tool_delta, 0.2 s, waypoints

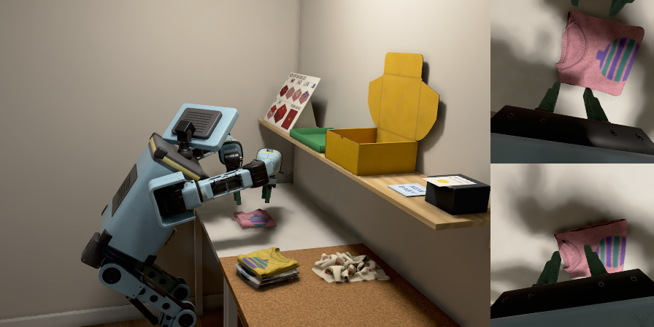R 108 737 2147, -10 99 4, 25 6 -97, 45. L -26 737 2117, 13 99 10, 24 7 -97, 45. Base. Camera 1636, 0 25 97, 100 -1 0

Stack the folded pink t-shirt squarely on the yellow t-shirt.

R500531494500499500503 L502531493500500500503 B500500500
